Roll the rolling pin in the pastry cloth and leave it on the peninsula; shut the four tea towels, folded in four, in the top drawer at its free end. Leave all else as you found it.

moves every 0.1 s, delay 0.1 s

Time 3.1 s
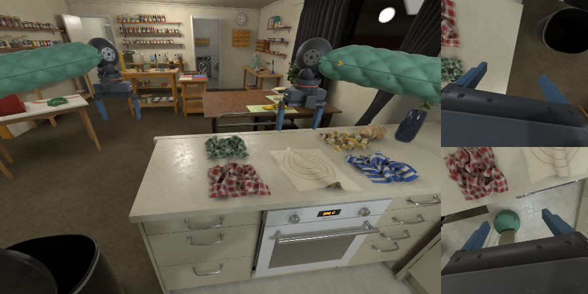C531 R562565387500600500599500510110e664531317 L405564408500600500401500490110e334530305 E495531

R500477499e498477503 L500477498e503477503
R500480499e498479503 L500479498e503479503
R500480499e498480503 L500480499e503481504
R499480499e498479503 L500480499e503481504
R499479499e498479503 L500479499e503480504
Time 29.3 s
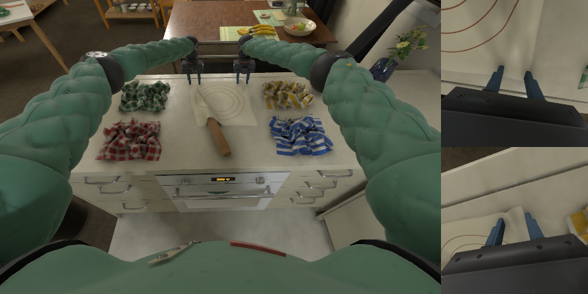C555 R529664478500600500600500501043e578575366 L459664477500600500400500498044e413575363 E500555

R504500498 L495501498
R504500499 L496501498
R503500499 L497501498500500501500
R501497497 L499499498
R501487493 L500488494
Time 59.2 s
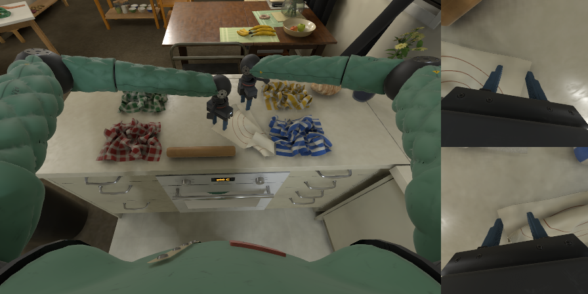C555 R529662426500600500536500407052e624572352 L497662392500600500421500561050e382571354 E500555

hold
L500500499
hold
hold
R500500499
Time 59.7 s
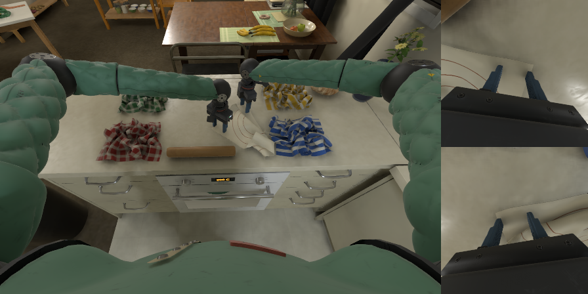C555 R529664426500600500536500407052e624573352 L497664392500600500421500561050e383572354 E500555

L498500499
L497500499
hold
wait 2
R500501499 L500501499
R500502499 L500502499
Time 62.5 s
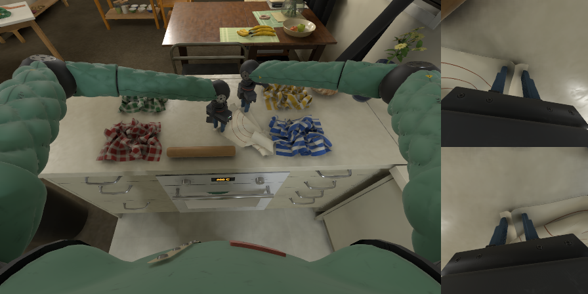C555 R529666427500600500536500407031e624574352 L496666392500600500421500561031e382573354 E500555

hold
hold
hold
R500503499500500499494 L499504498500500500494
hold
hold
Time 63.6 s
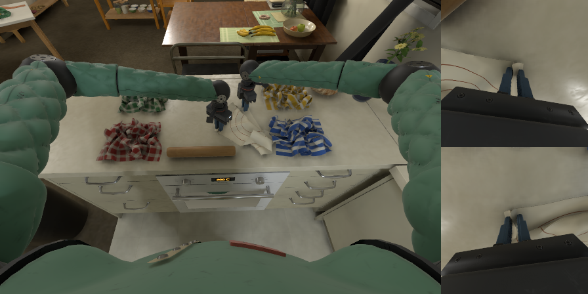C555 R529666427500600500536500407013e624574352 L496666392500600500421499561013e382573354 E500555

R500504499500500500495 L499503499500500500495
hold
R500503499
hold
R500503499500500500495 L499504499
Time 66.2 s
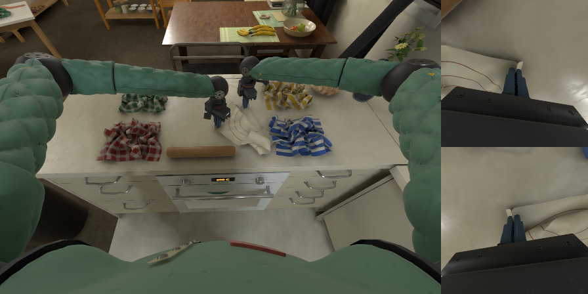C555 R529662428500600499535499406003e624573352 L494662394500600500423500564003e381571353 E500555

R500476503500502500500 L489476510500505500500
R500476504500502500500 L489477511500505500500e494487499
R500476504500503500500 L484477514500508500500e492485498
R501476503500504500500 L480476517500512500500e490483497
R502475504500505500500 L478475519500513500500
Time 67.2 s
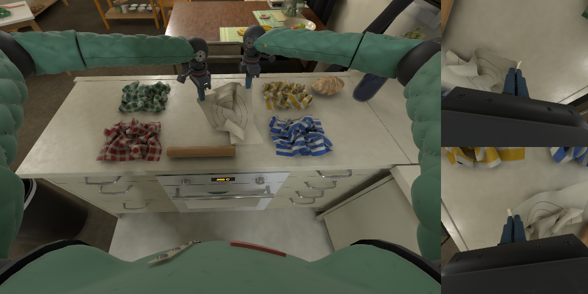C555 R530635432500600500522500402003e626561353 L475635411500600500451500587003e369555349 E500555

R502474503500505500500e496495503 L478474519500513500500e495486497
R501474503500505500500e496487503 L478475519501513500500
R501475502500505500500 L479475518501513501500
R502474501500505500500 L479474516500513501500
R502470493500505500500 L484470508500511500500
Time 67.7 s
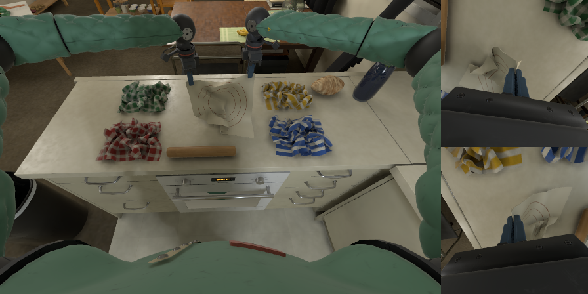C555 R531620434500600499511499401003e627553353 L463620422500600500476500597002e364547345 E500555

R502467485 L490467496500508500500
R502465480500502500500 L493465490500506500500e495485496
R502463479500503500500 L493463489500506500500e494484495
R501465479499503500500 L492465490500507500500e496485496
R502466481499502500500 L492467491500507500500e495486495
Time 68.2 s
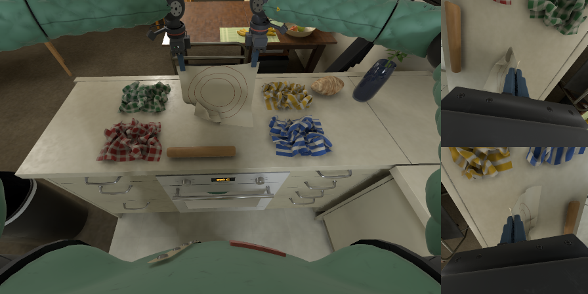C555 R532602426500600500506500400003e633545350 L458602419500600500488500599002e358539341 E500555

R502466480499502500500 L493465490500507500500
R503465479500503499500 L493466488500506501500
R503475474500502499500 L494476480
R504485469 L495485471
R504491466 L496491466e489494490
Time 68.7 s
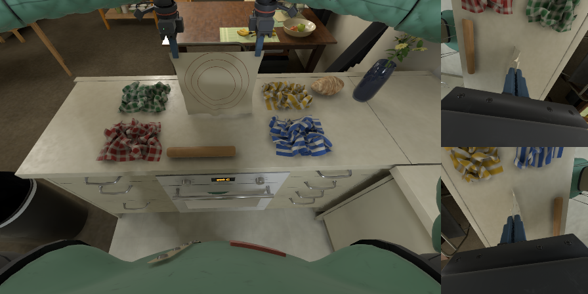C555 R532588415499600500503500400003e637539346 L456588412501600501497499600002e355533338 E500555

R504492466e511493491 L496492466
R505492467 L496492466499500501500
R505492467 L496492467
R505492467 L496492467
R505492469 L496493468
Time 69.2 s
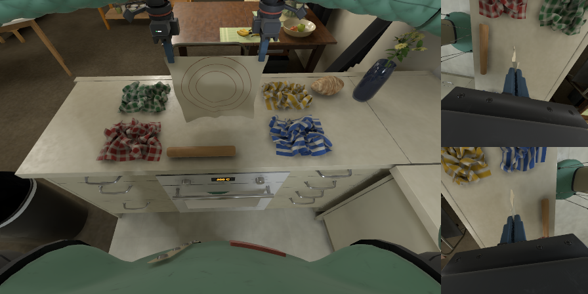C555 R533583398499600500503500400003e644536341 L456583396501600500497500600002e348531332 E500555

R505496480 L495496479
hold
R505502499 L496502499
hold
hold
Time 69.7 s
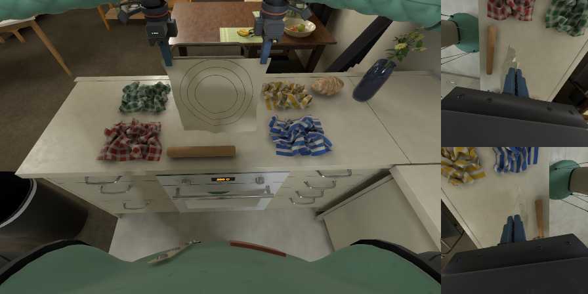C555 R533581392499600499503499400003e647535339 L456581389502600500497500600002e345530329 E500555

R503505500 L497505499
R501510500 L499509499e502501503
R500513501 L500512500e503502504
R500513503 L500513502e505502505
R500516509 L500517508
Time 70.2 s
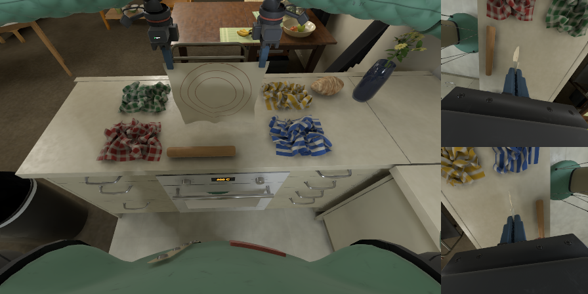C555 R532585392500600499503499400003e646536339 L457585389501600500497500600002e345531329 E500555

R501519516 L500520515
R501522520 L499522519
R501522520 L499522520
R501522519e491509508 L499522520
R502521519e492507507 L499521519
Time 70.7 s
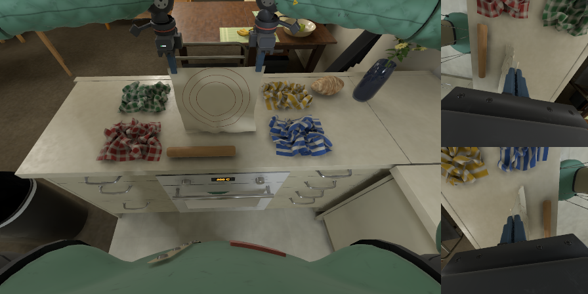C555 R532594401500600499503499400003e643541342 L456594398500600499497501600002e348535332 E500555

R501521519 L499521519
R501522520 L499522519
R501522520 L499522520
R502522520 L499522520
R502523520 L499522520
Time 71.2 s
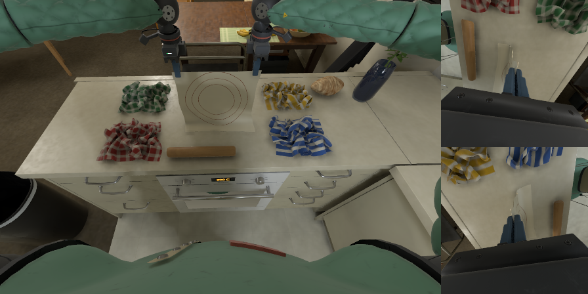C555 R532605411500600499503499400003e639545345 L456605408500600499497501600002e352540337 E500555

R501522519 L499521519e511508509
R501522520 L499522519
R502522520e488509508 L499522519
R502521520 L499521519
R501521519 L499522519
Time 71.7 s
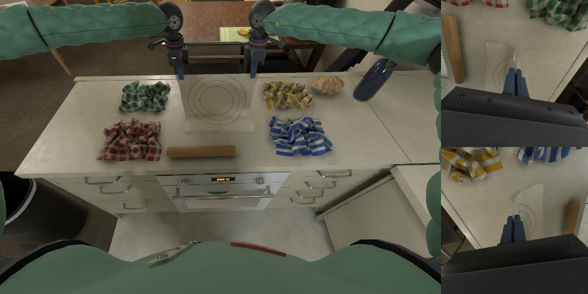C555 R532615422500600499503499400003e634550348 L456615418500600499497501600002e357544341 E500555

R501522519 L499522520
R502521520 L499522519
R502522520 L499521519
R501522519 L499521519
R501521519 L499522519e518509511
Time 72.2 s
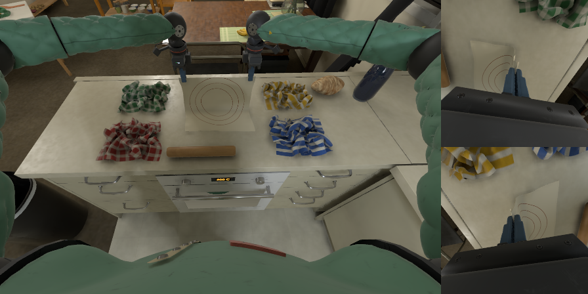C555 R531626432500600499503499400003e628555352 L456626429500600499497501600002e363550345 E500555

R501521519 L499522519
R502521519 L499521519
R502523519 L499523519
R501522520 L499521520
R502522520 L499521520
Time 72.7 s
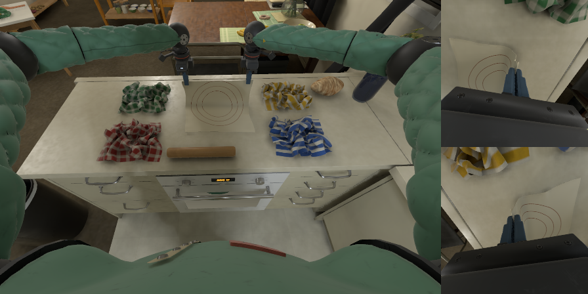C555 R531638442500600499503499400003e621561355 L456637440500600499497501600002e370556349 E500555

R502521519 L499522519
R502521519 L499522519
R501522519 L499521519
R501522520 L499522519e524513510
R502522520 L499522519
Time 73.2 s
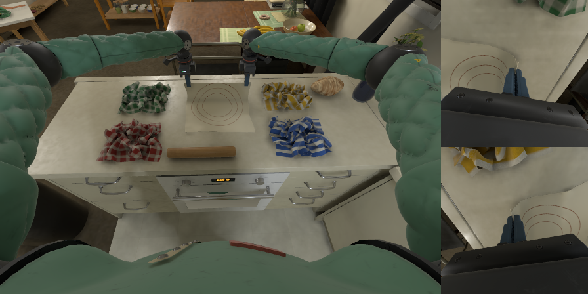C555 R531649454500600499503499400003e611568359 L456649451500600499497501600002e380563354 E500555

R501521519 L499521519
R502521519 L499520519
R501521518 L499521519
R502520518 L499520519
R502517518 L499517518
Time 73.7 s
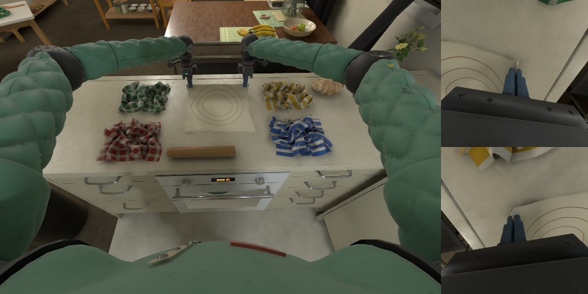C555 R531658463500600499503499400003e602572361 L456657460501600499497501600002e388568357 E500555

R502517517 L499517516
R501516515 L499515515
R501510509 L498510509
L499507502
R502501500
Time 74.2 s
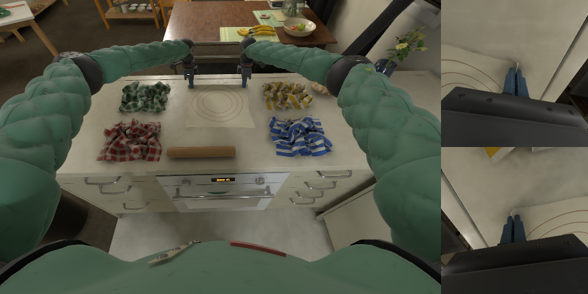C555 R531664470500600499503499400003e591577363 L456664468500600499497501600003e399574359 E500555

R502501499
hold
R501504499 L499504499
R501505499 L499506498e512504503
R501506498 L499507497
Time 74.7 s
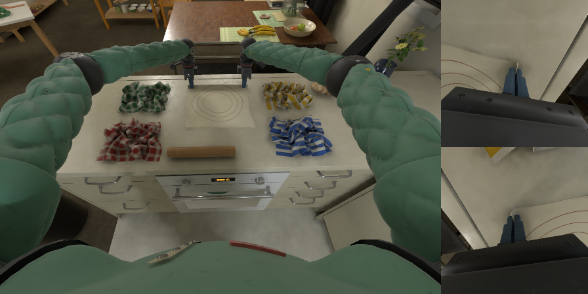C555 R531665471500600499503499400003e591577364 L456664468500600500497500600003e399574360 E500555

R501505498500500500510 L500506498500500500510
R502504499500500500507 L500505499500500500507
R502503502500500500515 L500503501500500500513
R501502504 L500503503
R500502504500500499516 L500503504500500500513
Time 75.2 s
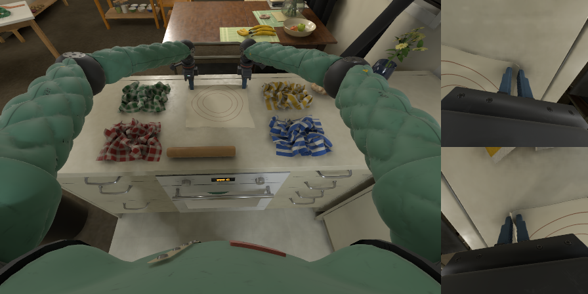C555 R531666471499600499503499400010e590578364 L456665469501600500497500600012e400574360 E500555

R500502504 L500503504
R500502503501500500509 L500503503501500501509
R500502503 L500503504
R501501504500500500509 L500503503501499500508
R500502504 L500503504
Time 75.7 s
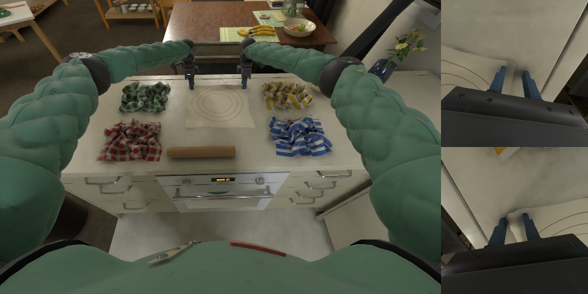C555 R531666474500600499503499400043e586578364 L455665472500600500497500600043e403575361 E500555

R500502504500500500508 L500503504500500500509
R500502504 L501503504
R500502503 L501503503
R500502501
R500499499 L500500500
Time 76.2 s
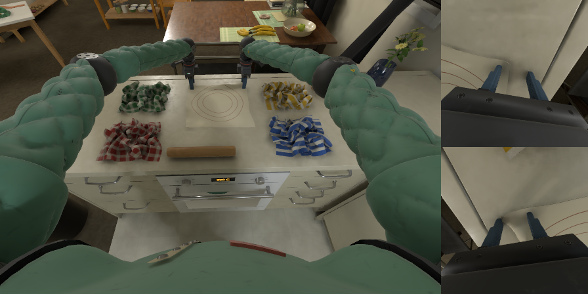C555 R531666477500600499503499400052e582579365 L455665474500600499497501600053e407576362 E500555

R500488498 L500489498
R500474497 L500475497
R500465496 L500465496e497483503
R500465495 L500466495e499483502
R501479496 L500478497
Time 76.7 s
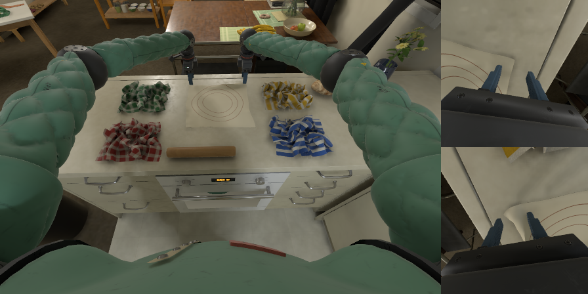C555 R531655476500600499503499400052e586574365 L456655473500600500497500600052e403570361 E500555

R500493498
hold
hold
R493497483 L494495489
R487493467501500500503 L487489479500500500497
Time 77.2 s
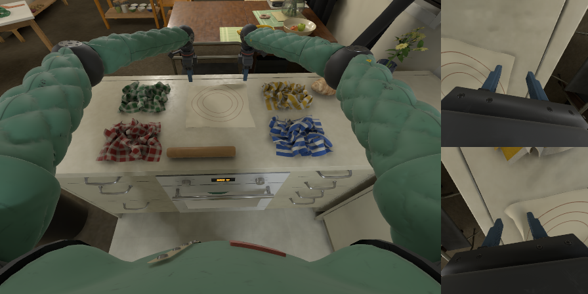C555 R529652473500600499503499400052e590571364 L455652471500600500497500600052e399567360 E500555

R485491460 L483486475
R484491460 L484487475500500500500
R484493460 L484489477
R484494461499500500500 L484490478e478493491
R485494462 L484489478e478492490
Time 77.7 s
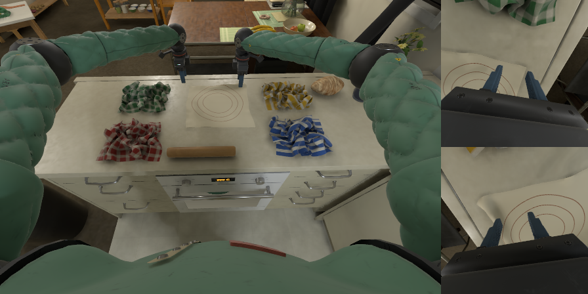C555 R522648454500600500503500400055e605568361 L446645460500600500497500600049e381562354 E500555

R484493461 L484487476500500500497e478492491
R484492460500500500503e508495498 L484488475500500500497
R484493460 L485489476
R484492461 L485487477
R484494460 L485489477
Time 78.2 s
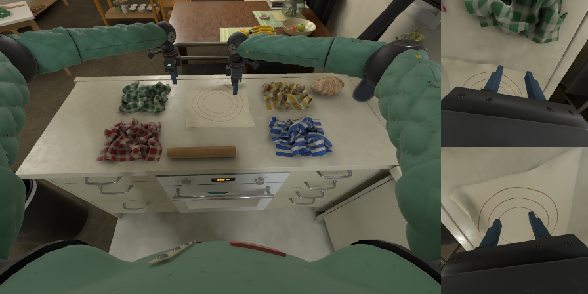C555 R514644434501600501503501400058e613565359 L438639448500600501497499600046e366557347 E500555

R484493461 L484488477
R485492461 L484488477
R485493462 L485489477499500500500
R484493461500500500504 L486489477
R483497461 L489493479
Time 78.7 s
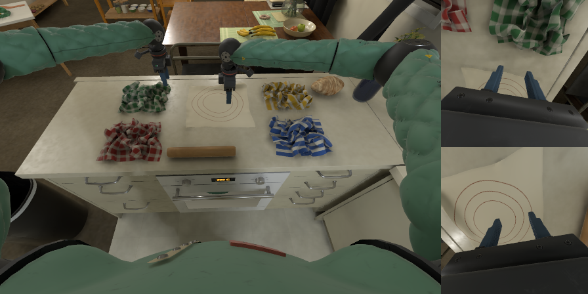C555 R505640414501600501503501400062e616563358 L430633437500600500497500600046e354554338 E500555

R482501460 L493497481e491497493
R482505460e493503503 L496501481
R482505461499499500505 L496500482
R482504461 L496500482
R482504460 L496500482
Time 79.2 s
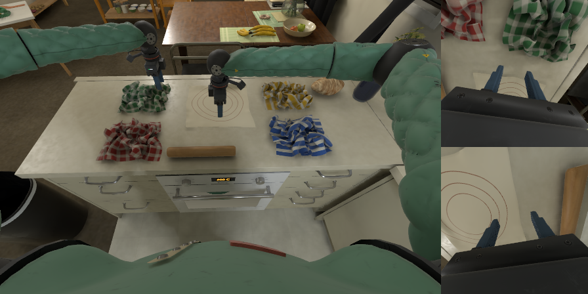C555 R496641395501600500504500400067e615563358 L427632428500600500497500600046e348552333 E500555

R482503461 L496500482
R481504460500500501504 L496500482
R482504461 L497500482
R482504461 L496500482
R482504461e482505506 L497500482e494498492
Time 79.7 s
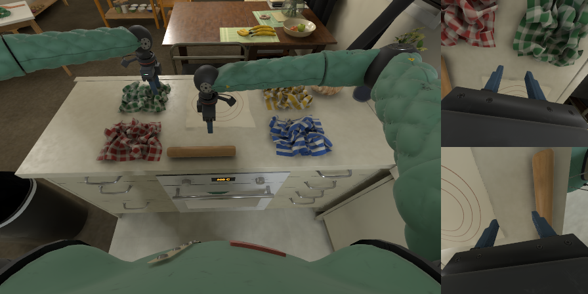C555 R487643375500600500504500400071e611567360 L425632419500600500497500600046e342552328 E500555

R482504461500500500504 L496500482
R482504461 L496500483
R484504463 L496500483
R490502477 L498500489
R497501490
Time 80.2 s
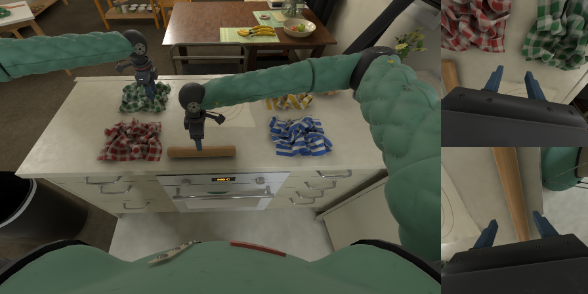C555 R478644356500600501504500400075e602570363 L422632411500600500497500600046e337552322 E500555

hold
hold
hold
hold
hold
